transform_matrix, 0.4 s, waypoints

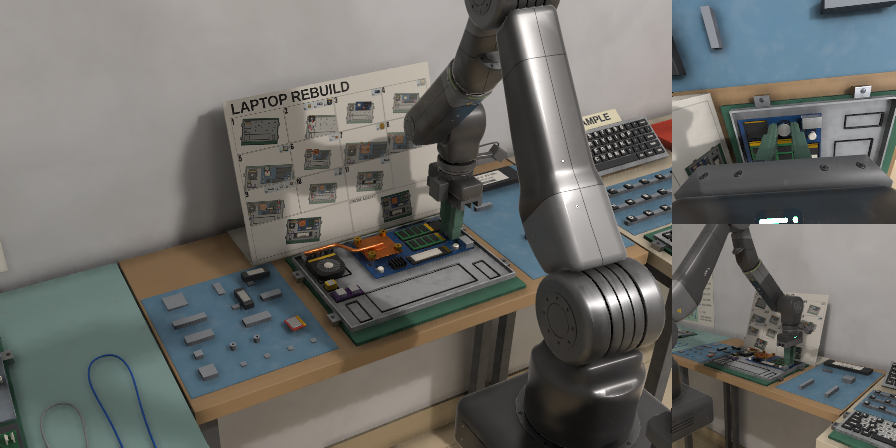R 543 -116 30, 0 1 -100, -100 0 0, 18. Base. Camera -507 653 835, 76 -38 -52, -45 -89 -1
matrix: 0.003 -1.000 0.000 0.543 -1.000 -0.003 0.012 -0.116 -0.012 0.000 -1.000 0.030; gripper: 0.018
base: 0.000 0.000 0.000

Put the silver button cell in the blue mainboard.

matrix: 0.003 -1.000 0.001 0.544 -1.000 -0.003 0.012 -0.116 -0.012 -0.002 -1.000 0.028; gripper: 0.033
